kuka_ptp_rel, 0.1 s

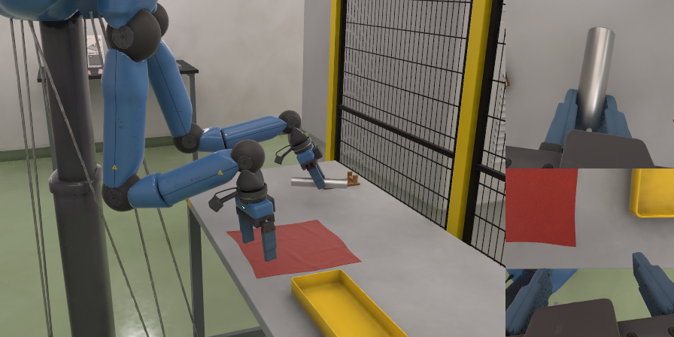R joints 19 -15 130 5 -110 -39, 340 -283 103, 11 5 -99, 39 -92 0, 94. L joints 3 10 93 9 -76 -18, 599 209 69, 46 -13 -88, -26 -96 0, 29. Torso joints 797. Base. Camera 208 -1441 687, 10 94 -32, 99 -10 -1

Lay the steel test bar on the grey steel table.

R: PTP_REL {A1 -0.07, A2 0.05, A3 -0.05, A4 -0.02, A5 -0.01, A6 0.07}
L: PTP_REL {A1 -1.82, A2 -1.32, A3 1.59, A4 0.83, A5 -1.02, A6 -1.97}
L: GRIP(0.0)
